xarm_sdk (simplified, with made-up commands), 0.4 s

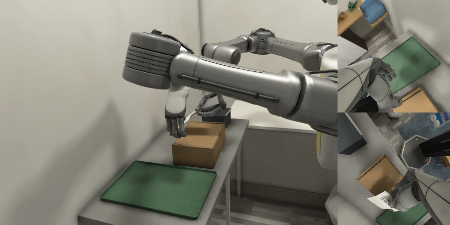R 581 -90 177, 75 37 -55, -57 -8 -82, 0, tips 17 41 134, 24 52 135, 6 54 135, -11 51 132. L 584 84 189, 5 -46 -89, 13 -88 46, 54, tips 13 -15 134, 25 -86 135, 7 -85 135, -11 -86 131. Base. Camera 153 867 565, 48 -81 -34, -87 -48 -9
right.set_servo_cartesian([581.2, -89.6, 176.9, -124.0, 8.2, -69.5])
right.set_gripper_position(0)
right.move_thumb(16.9, 40.7, 134.3)
right.move_index(24.3, 51.7, 134.9)
right.move_middle(6.5, 53.9, 135.1)
right.move_ring(-11.3, 51.2, 131.6)
left.set_servo_cartesian([583.6, 84.5, 189.1, 152.8, 0.9, 8.3])
left.set_gripper_position(444)
left.move_thumb(12.7, -15.1, 134.5)
left.move_index(25.0, -85.7, 135.4)
left.move_middle(6.8, -85.2, 135.1)
left.move_ring(-11.5, -86.2, 131.3)
base.move(0.0, 0.0, 0.0)

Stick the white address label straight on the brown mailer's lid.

right.set_servo_cartesian([567.4, -92.9, 146.7, -124.1, 8.3, -69.3])
right.move_thumb(15.9, 56.7, 129.0)
right.move_index(22.8, 44.3, 131.1)
right.move_middle(5.8, 50.2, 132.5)
right.move_ring(-11.3, 51.8, 131.5)
left.set_servo_cartesian([602.1, 34.6, 173.2, 152.7, 0.8, 8.2])
left.move_thumb(13.1, -15.3, 134.5)
left.move_index(25.0, -85.9, 135.4)
left.move_middle(6.7, -85.3, 135.1)
left.move_ring(-11.5, -86.3, 131.3)
